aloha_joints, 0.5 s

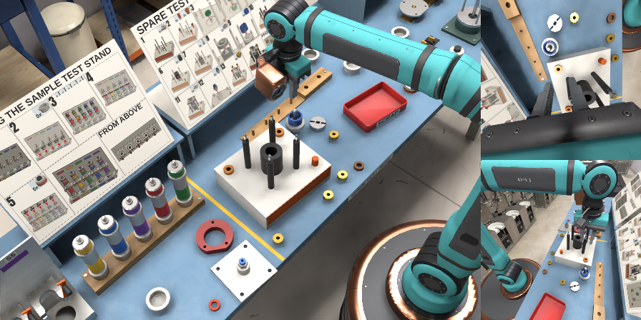R joints 7 -8 100 0 88 -78, 568 -61 233, 0 0 -100, -95 32 0, 28. Camera 134 782 1216, 35 -49 -80, -86 -50 -7
[0.122, -0.143, 1.754, 0.004, 1.532, -1.363, 0.25]

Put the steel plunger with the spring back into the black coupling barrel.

[0.220, -0.109, 1.906, -0.002, 1.343, -1.459, 0.25]
